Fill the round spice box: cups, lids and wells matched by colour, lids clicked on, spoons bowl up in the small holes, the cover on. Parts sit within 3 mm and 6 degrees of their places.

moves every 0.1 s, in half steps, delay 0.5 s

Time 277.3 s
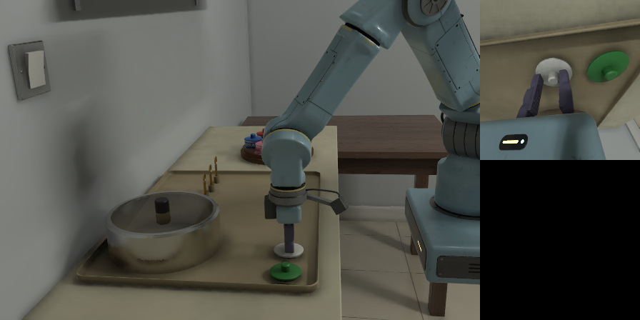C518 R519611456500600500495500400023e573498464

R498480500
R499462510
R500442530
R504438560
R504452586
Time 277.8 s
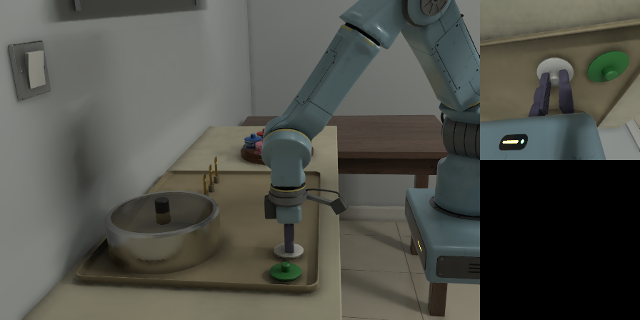C518 R519611456500600500495500400015e573498464

R503472602
R504486610
R504492610
R504494612
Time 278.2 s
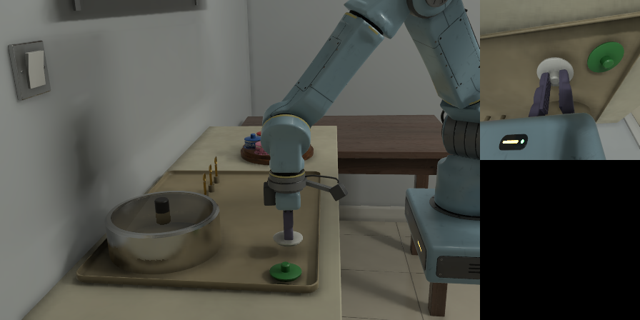C518 R519603459500600500495500400015e576494467

R504496612e493490547
R504494610
R504494610
R504494612
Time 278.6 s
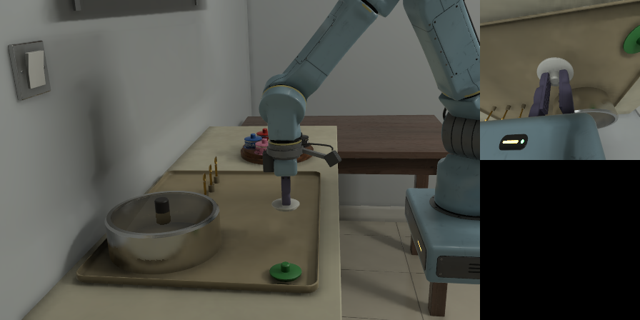C518 R520596479500600499495499400015e578487480

R502494612502500502500
R502494612
R504494610
R504494610
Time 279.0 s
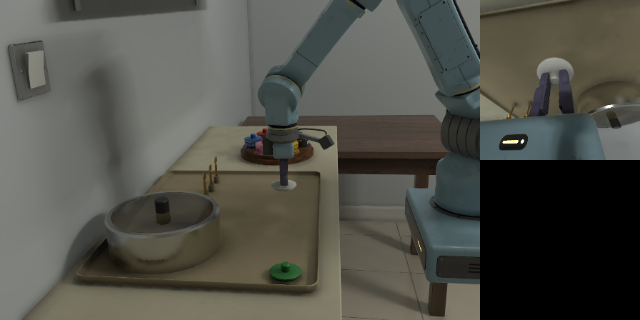C518 R520595504500600499495499400015e576485491

R504494610
R504494610
R504494612e482516551
R504494612e480518552
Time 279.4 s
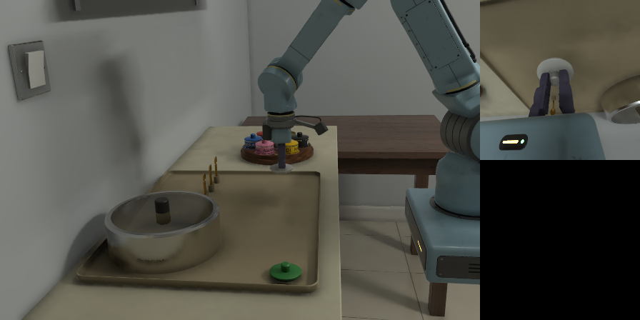C518 R521593528500600500495500400015e574484503

R502494612
R504494610
R504494610
R504494612
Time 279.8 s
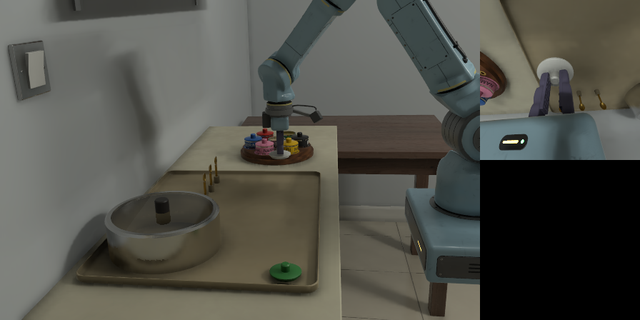C518 R522592552500600500495500400015e571486515

R504496614
R504496610
R503500604
R503506594
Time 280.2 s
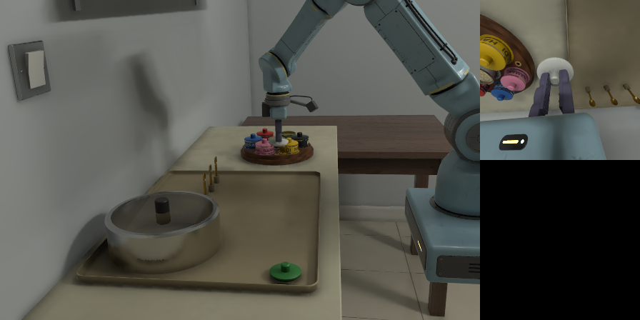C518 R523591576500600500495500400015e567491528

R503512574e489536547
R502516550e490530533
R500516526e493518519
R501510510e497508508
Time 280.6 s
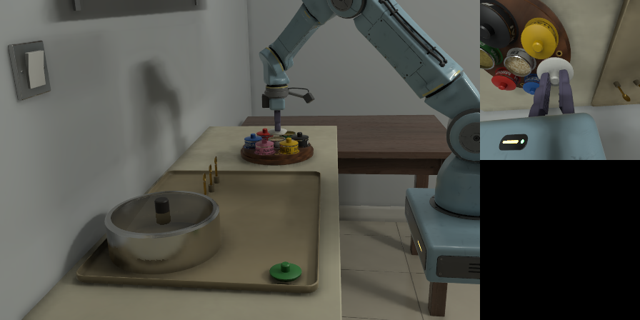C518 R524590601501600500495500400015e564497543

R500504502e500502500
hold
hold
hold
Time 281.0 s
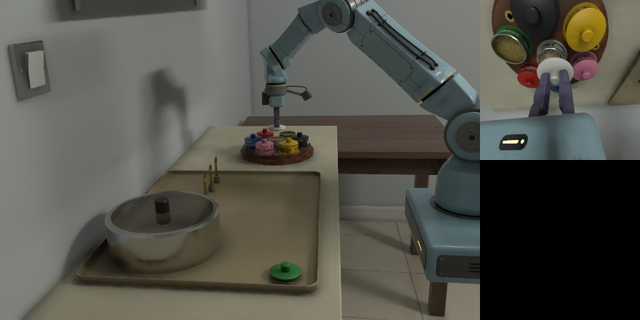C518 R524592617501600500495500400015e562505554

hold
hold
R500512500
R500524502
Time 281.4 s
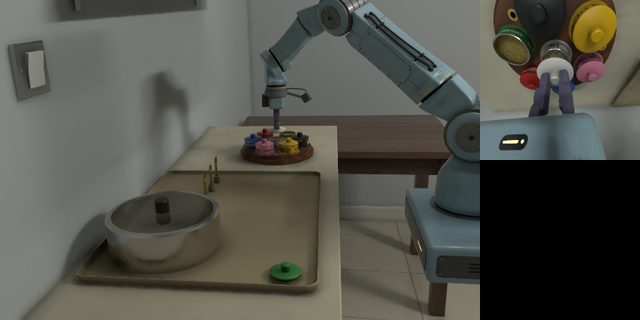C518 R524594618500600500495500400015e562507555

R500532502
R500532500
R500528500
R500524500
R500524500
R500530500
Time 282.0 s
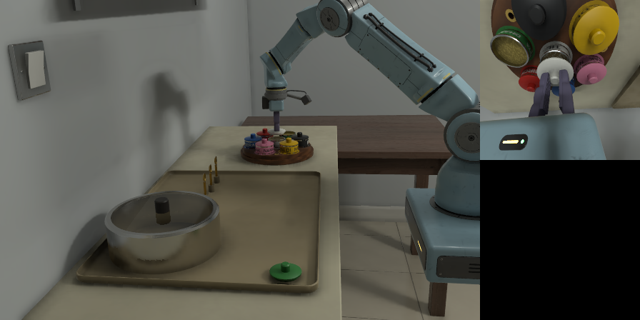C518 R524595618500600500495500400015e561508555

R500532500498500500500
R500532500
hold
hold
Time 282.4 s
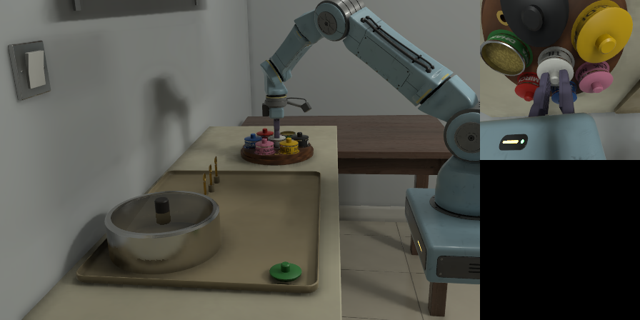C518 R524601619500600500495500400015e560510557

R500518500
R500506500
R502496500
R502488498
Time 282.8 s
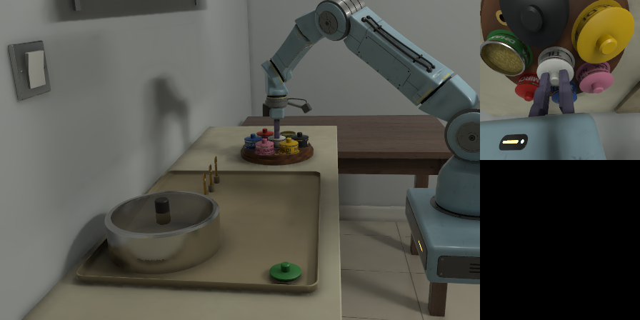C518 R524601619499600501495501400015e560510557

R500488500
R500492500
hold
hold
hold
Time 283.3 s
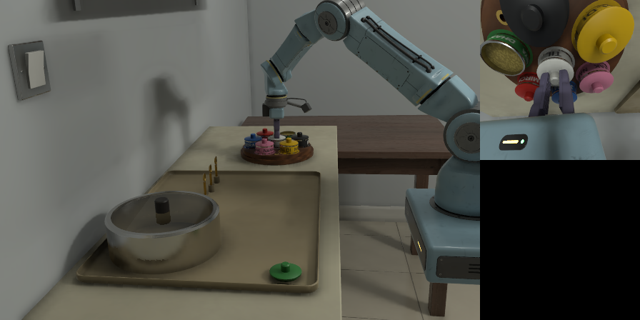C518 R524601619500600500495500400015e560509557

R500508500
R500516500
hold
R500504500
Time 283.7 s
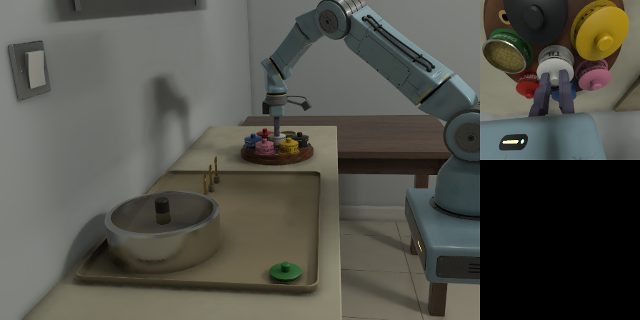C518 R524599619500600500495500400015e561509557

hold
hold
R500504500500500500514
hold
hold
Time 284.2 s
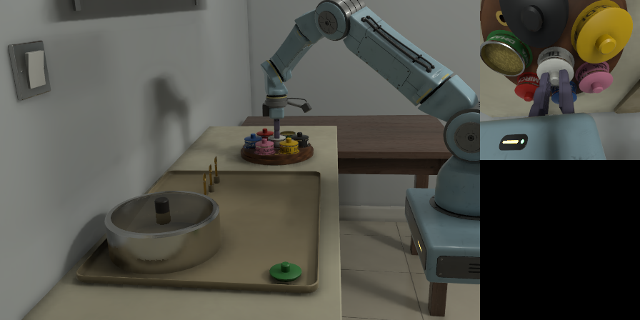C518 R524601619500600500495500400015e560509557

hold
hold
hold
R500496500
R500484498
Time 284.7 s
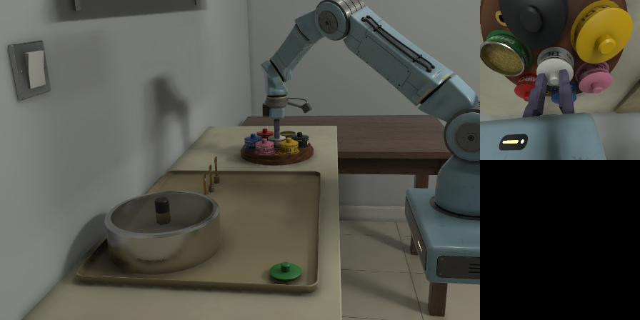C518 R524601618500600500495500400027e560509557

R499472482
R499464454
R497472424e504458440
R495488400
R494502388
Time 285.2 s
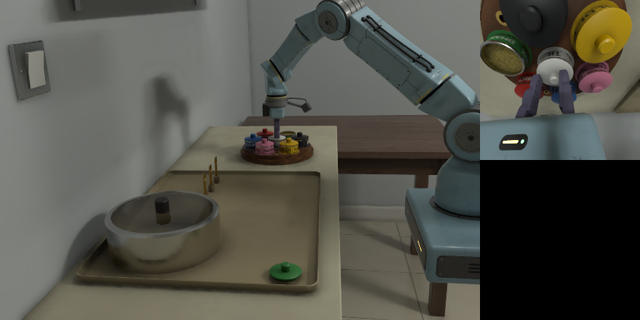C518 R524600618500600500495500400029e561509557

R496506388
R494508386498500498500
R494508388
R494508390
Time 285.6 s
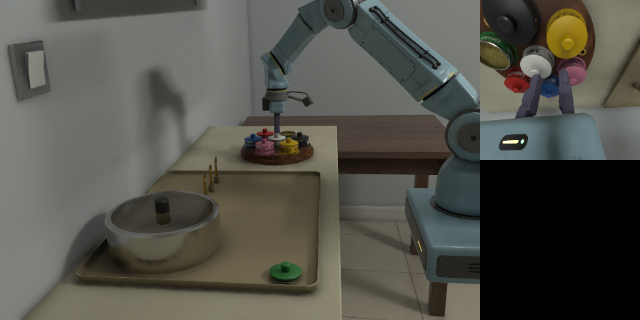C518 R524594606499600500495500400029e562502549

R496508388
R494508388e509484433
R494506386e509486431
R494506386
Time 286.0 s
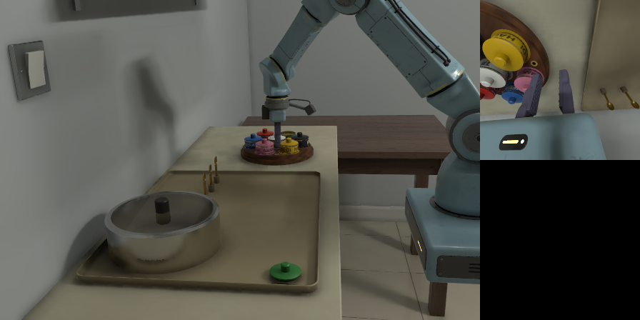C518 R522596582500600500495500400029e564494534

R494508386
R496508388
R496508386
R494506388
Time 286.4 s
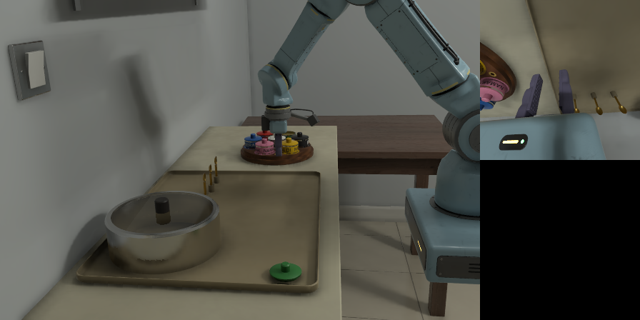C518 R522597558500600500495500400029e566490520

R494508388
R494508386
R496508386e507508433
R494506390
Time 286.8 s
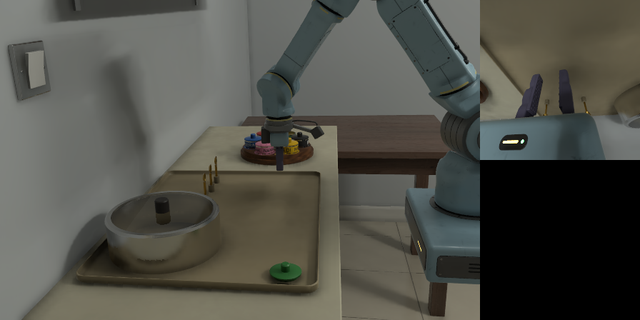C518 R520599533500600500495500400029e569487507

R494506388
R494508388500500498500
R496508386
R494508384
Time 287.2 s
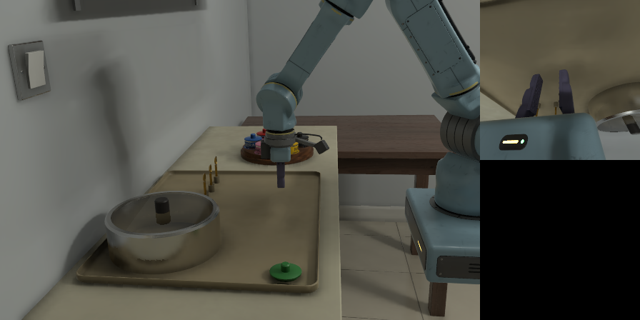C518 R519600508499600500495500400029e571487494

R494506388
R494506388
R496506388e512528439
R496508392e512530439
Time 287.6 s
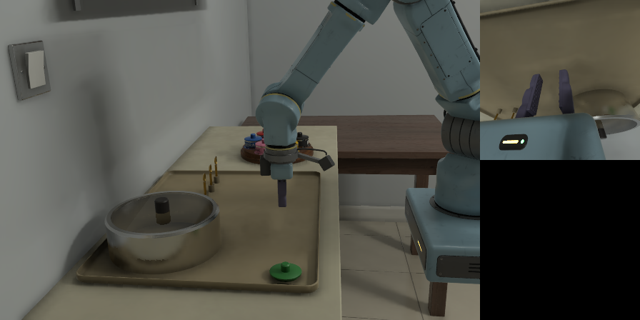C518 R518602484500600500495500400029e573490480

R495506400e508530447
R494504418e505526460
R498504442e502518472
R499502464e501512482
